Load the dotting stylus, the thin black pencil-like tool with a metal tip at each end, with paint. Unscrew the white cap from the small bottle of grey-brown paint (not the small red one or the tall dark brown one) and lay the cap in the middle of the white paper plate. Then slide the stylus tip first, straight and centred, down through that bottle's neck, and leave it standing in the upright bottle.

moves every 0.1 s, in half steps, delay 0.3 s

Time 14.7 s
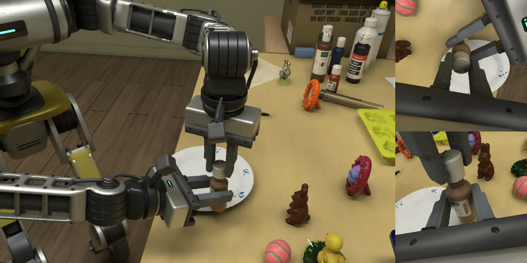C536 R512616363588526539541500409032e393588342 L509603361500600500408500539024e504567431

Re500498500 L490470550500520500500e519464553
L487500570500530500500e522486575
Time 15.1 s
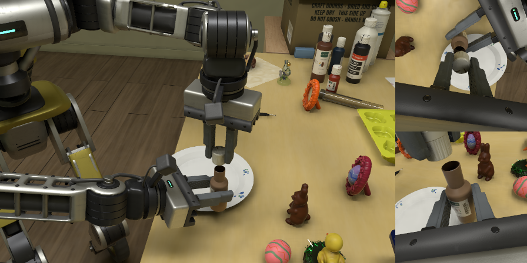C536 R512615363588526539541500409032e393588342 L508595365500600500410500544024e506560437

L491554546500536500500
L492558539500536500500
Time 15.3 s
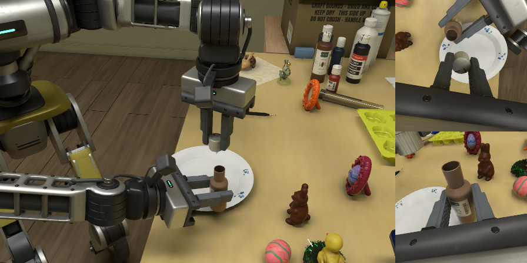C536 R512616363588526539541500409032e393588341 L507596374500600499417501555024e508561445

L493560534502536499500
L494564532503536501500
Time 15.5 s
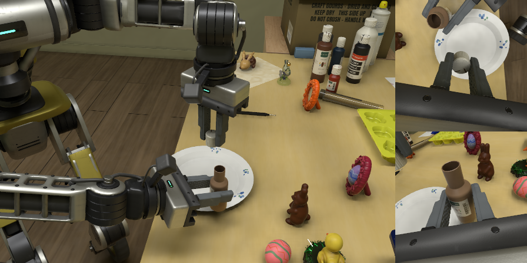C536 R512615363588526539541500409032e393588341 L506603381500600499428500569024e509564451

L495572527501536502500
L497576522498536501500
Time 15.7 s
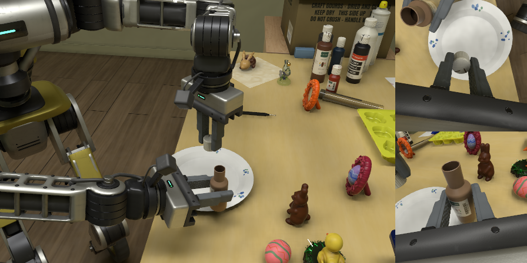C536 R512615363588526539541500409032e393588341 L505608384500600500435500576024e509566456

L497574516500528500500
L499568509500518500500
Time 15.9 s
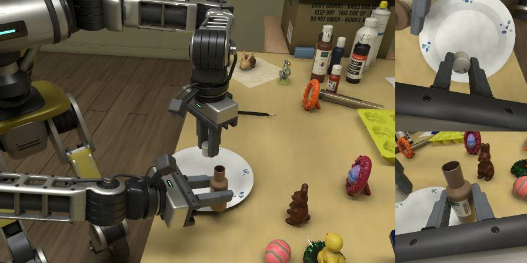C536 R512615363588526539541500409032e393588341 L505616387500600501447499585024e509569459

L499548503
L500528500500502500500
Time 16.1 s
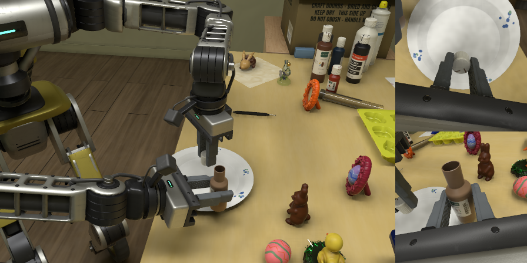C536 R512616363588526539541500409032e393588341 L504624389500600500458500591024e509572462

L500514500
hold
